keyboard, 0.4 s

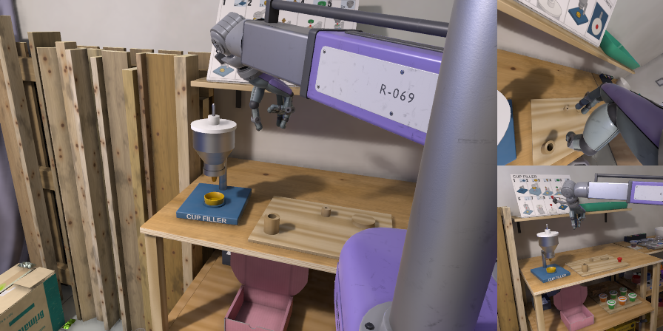R 59 223 865, 1 100 0, 88 -1 47, 45, tips 15 17 122, 24 77 123, 6 77 123, -9 31 77, -18 32 69. Camera 1300, 1 36 93, 100 -3 0

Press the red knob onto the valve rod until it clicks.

> d79 f49 s30 e14
